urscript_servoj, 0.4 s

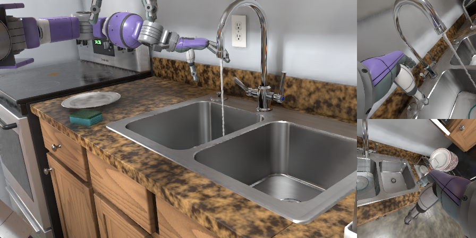R joints 145 35 -79 106 -95 97 -111, 488 -78 1230, 0 0 -100, 100 0 0, 96, tips 15 -12 123, 21 106 124, 4 106 125, -13 107 122. L joints 115 72 -95 103 28 -44 68, 634 374 1030, 46 12 -88, -87 -10 -47, 96, tips 15 12 123, 21 -106 124, 4 -106 125, -13 -107 122. Torso joints 425. Camera 687 -782 1261, -14 94 -32, 99 12 -7
servoj([2.5241, 0.6188, -1.3816, 1.8489, -1.6653, 1.6992, -1.9301]) # right
rq_move(0) # right
set_thumb([0.015, -0.012, 0.123]) # right
set_index([0.021, 0.106, 0.124]) # right
set_middle([0.004, 0.106, 0.125]) # right
set_ring([-0.013, 0.107, 0.122]) # right
servoj([2.0069, 1.2543, -1.6524, 1.7998, 0.4918, -0.7636, 1.1876]) # left
rq_move(0) # left
set_thumb([0.015, 0.012, 0.123]) # left
set_index([0.021, -0.106, 0.124]) # left
set_middle([0.004, -0.106, 0.125]) # left
set_ring([-0.013, -0.107, 0.122]) # left
set_torso([0.425])

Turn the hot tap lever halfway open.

servoj([2.0409, 1.4462, -1.5827, 2.1523, 0.5394, -0.9486, 1.1799]) # left
